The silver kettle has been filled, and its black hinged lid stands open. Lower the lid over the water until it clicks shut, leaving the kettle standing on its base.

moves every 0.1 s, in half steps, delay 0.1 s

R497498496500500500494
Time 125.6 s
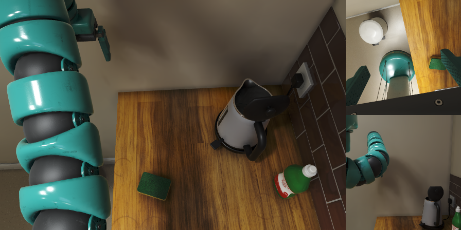C564 R443630352500600500600500505110e456573299

R526502498505496503500
R570506497517492507489
R603504494525488509500
R612498490528488511484
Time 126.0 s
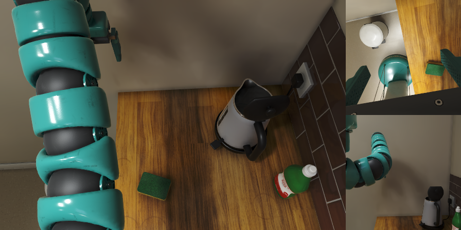C564 R452631352497600507600502509099e462576296

R609496488526490512500
R606492485526494512494
R605492482527496510500e583538436
R605488478527496508495e576536435
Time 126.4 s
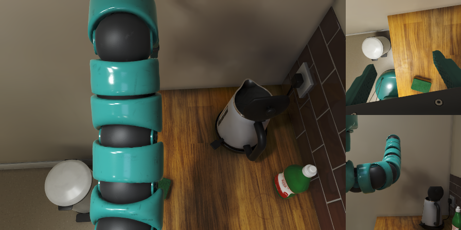C564 R475631350488596525598508516087e481586284

R607488471527498508500e570546442
R604490468526498507494e558554447
R603492465527500505500e556550444
R602496462527502505494
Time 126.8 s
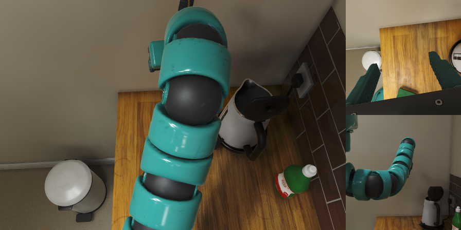C564 R497629345482589543597510520076e495595271

R602498455527504505500
R599502451526504503500
R594508449525504500500e531568464
R590516447526506498500
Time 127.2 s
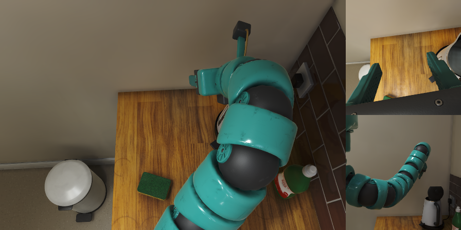C564 R519629336481578559598509520070e505605259

R585528444526508498500
R583532438524508497500
R580536436524508497500
R576544435522508496500
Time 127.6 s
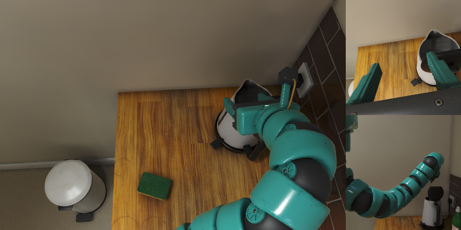C564 R538635324485566574599505515070e509621251

R565548440521508495500e513562443
R550542450518508496500
R532526465513506498500
R514514483
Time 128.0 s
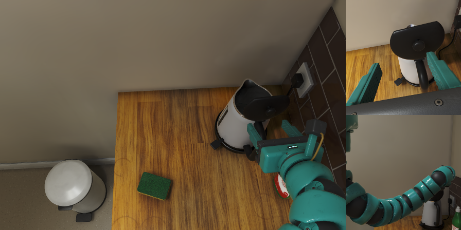C564 R551644313491555583599501510070e512633241

hold
hold
hold
hold
R495496497
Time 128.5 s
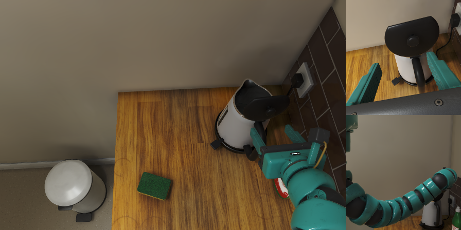C564 R552645312492554584600500510070e512636239

R493494496
hold
hold
hold
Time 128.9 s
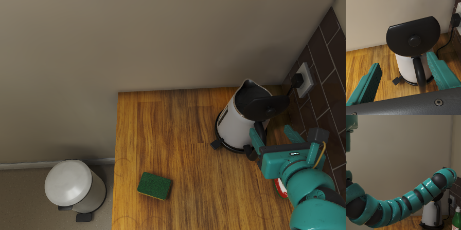C564 R551645312492554583600500510070e512636239

R509510521501504498474
R520522547501510498500
R519526562500512500500
R515522560500510500500
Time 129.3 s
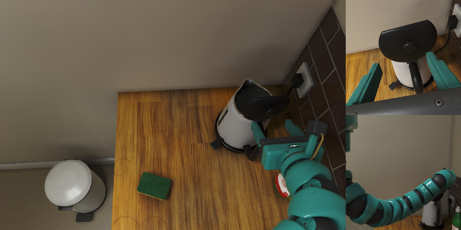C564 R554648318495554584600500506058e512636241

R508516548500508500500
R503510529
R501502512
hold
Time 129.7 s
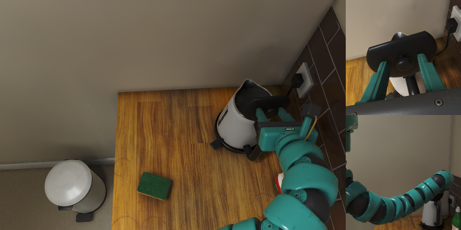C564 R556651327498555584600501502044e513636245

R498498499
R496498498501500498475
hold
hold
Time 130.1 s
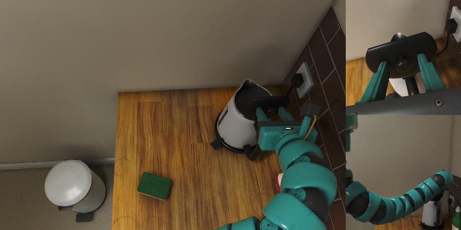C564 R556651327498554584600500502044e513636245

hold
hold
hold
hold
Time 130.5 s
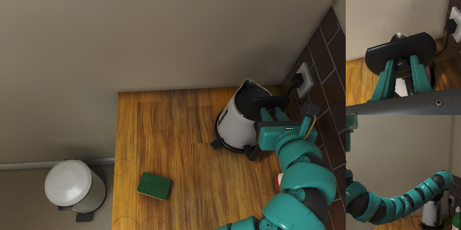C564 R556651327499554584600500502023e513636245

hold
R495496513497500501500
R494496528496500500500
R492500539493500501500
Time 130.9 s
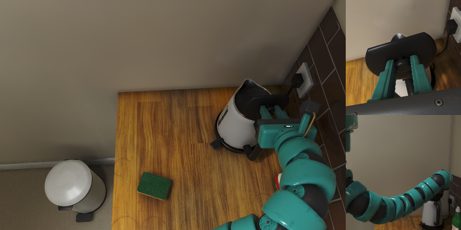C564 R556651328499555584600500502023e513635246

R492504544491500500500e523462512
R490512547491500500500e525460513
R492518544491500500490
R492524539491500500500
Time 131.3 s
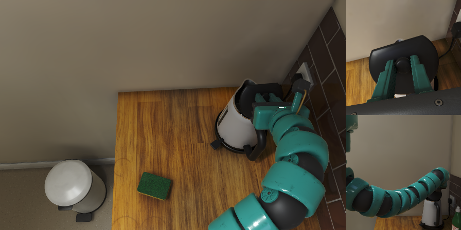C564 R555653339499561579600500502023e516628249

R493528535491500500500
R494528528493500501500
R495528522493500501500
R497526514
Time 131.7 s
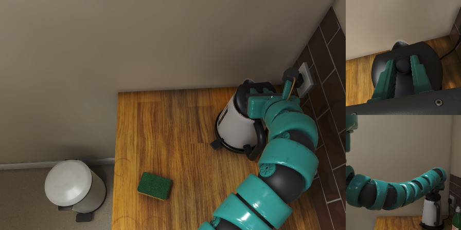C564 R554660347499566575600500502023e519623254

R497522510496500500500
R497520505
R499516502
R498518499
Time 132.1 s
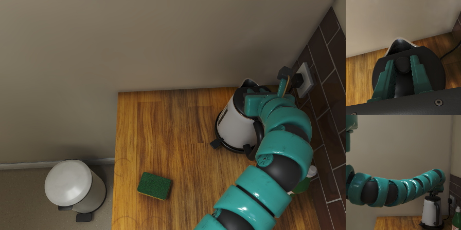C564 R553664349499568573600500502023e520622257

R500522500
hold
R499518497
hold
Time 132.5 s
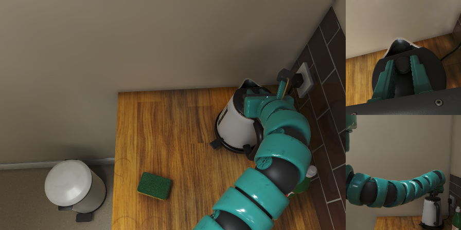C564 R553665349499567575600500502023e520624257

hold
R499508497495500502510e506486501
R499500497495500502513
R498498499
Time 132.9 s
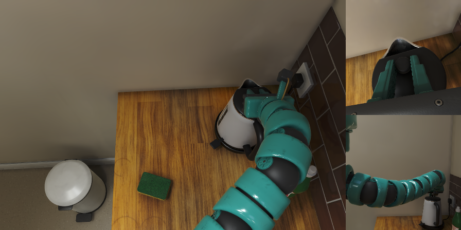C564 R553665349498567574600500502023e520624257

R498496499
hold
R495492493500500500534
R496478482
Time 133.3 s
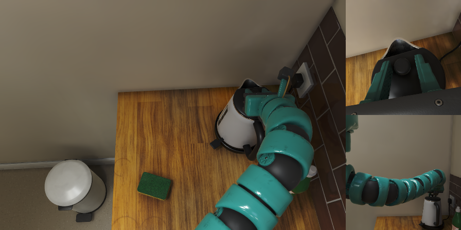C564 R554665349498568573600500502046e521622257

R498462470500500500540
R498448444496500498530e499484463
R498444424492500498519e495480454
R497446410491500500500e497482451
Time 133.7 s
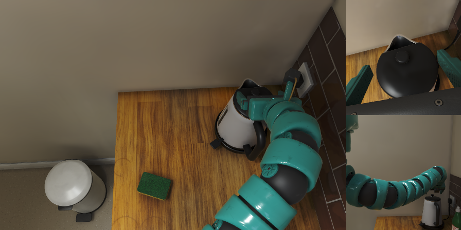C564 R554657341499569572600499501109e520621253

R498450412491500500500e495486459
R497462426492498502500e495500477
R497474442493498501500e494510494
R496490466e497510501
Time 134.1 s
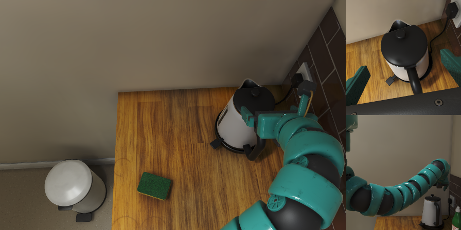C564 R554648325499573568600500501110e517618245

Re504504500
R497496496
hold
hold
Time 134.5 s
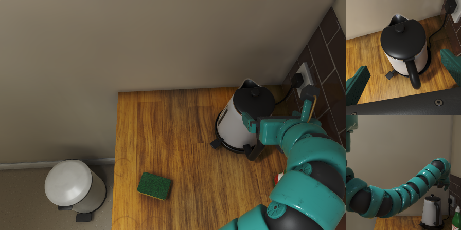C564 R554647322499574567600500502110e516620245

hold
R496498498
hold
hold
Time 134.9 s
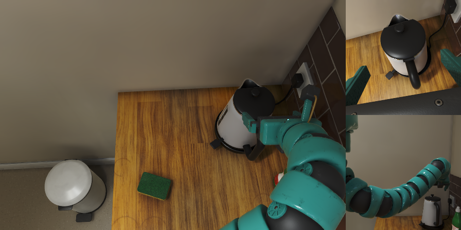C564 R554647322499574567600500502110e516620245

hold
hold
hold
hold
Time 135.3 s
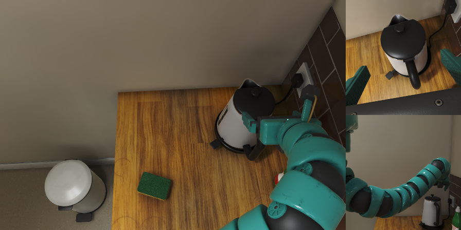C564 R554647322499574567600500502110e516620245

done
